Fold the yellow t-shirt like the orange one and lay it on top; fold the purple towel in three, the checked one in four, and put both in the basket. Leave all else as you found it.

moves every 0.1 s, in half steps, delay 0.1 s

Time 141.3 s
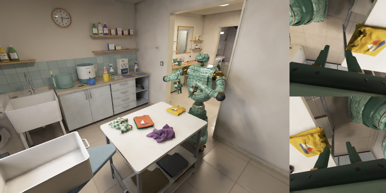C524 R616672661517595474578503562044e579642738 L641672632478595522421496438044e697645569

L501498516506516503500e502498498
L504496525509522506500e503496496
L505494533511528508500e503496496
L506492541513534510500e500496498
L507488548519538511500e503494496
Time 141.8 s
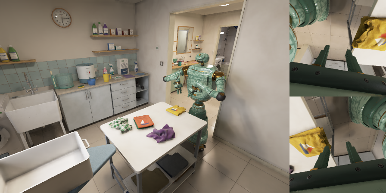C524 R615672661517595474578503562044e579642738 L642672637479593531413496451044e698644569

L510484554522542514500e505494495
L513480561528544517500e505494495
L513470569533544521500e505494495
L515460571539544524500e507494495
L515450571542540527500e507492495
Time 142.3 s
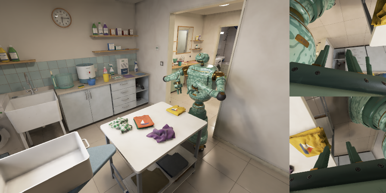C524 R615672661517595474578503562044e579642738 L644667652483580557402490484044e698643568

L512440569548534530500e509492493
L506428566552526532500e507492493
L497418556553518535500e507492493
L487410545555506537500e509492493
L473408530555494535500e511492494
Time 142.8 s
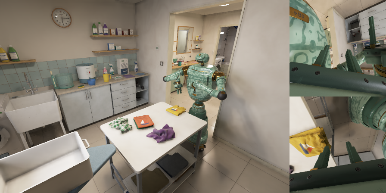C524 R615672661517595474578503562044e579642738 L646650669485545588406466502044e699640566

L458410512551482534500e509492493
L441418491546468531500e509492493
L427432472540458527500e509492493
L418448453531448521500e509490495
L411470435520438511500
